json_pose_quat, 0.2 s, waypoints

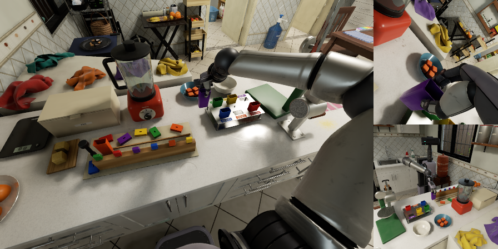R 565 -226 184, 0 0 -100, 100 -2 0, 20, tips 13 23 104, 20 55 105, 6 56 105, -8 36 47. Base. Head -16 50. Camera 124 -23 563, 61 -18 -77, -28 -96 0
{"arm": {"position": [0.565, -0.226, 0.184], "rotation": [0.001, -0.713, -0.701, -0.002], "gripper": 0.020, "thumb": [0.013, 0.023, 0.104], "index": [0.020, 0.055, 0.105], "middle": [0.006, 0.056, 0.105], "ring": [-0.008, 0.036, 0.047]}, "base": [0.000, 0.000, 0.000], "head": [-0.283, 0.880]}

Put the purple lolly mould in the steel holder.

{"arm": {"position": [0.576, -0.292, 0.188], "rotation": [0.000, -0.713, -0.702, -0.001], "gripper": 0.005, "thumb": [0.014, 0.040, 0.099], "index": [0.019, 0.046, 0.102], "middle": [0.005, 0.048, 0.102]}}
